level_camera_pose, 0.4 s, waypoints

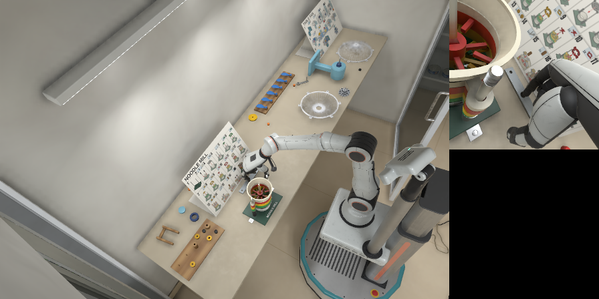R -56 1488 893, 12 99 0, -99 12 2, 51, tips 22 17 177, 22 116 178, 9 62 106, -14 57 94, -30 55 84. Base. Camera 1527, -13 80 59, 99 16 0
R486872473512599500401512502051t500500500i500500500m500500500r500500500l500500500 B500500500

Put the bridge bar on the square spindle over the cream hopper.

R489875474512599500401512502051l500500499
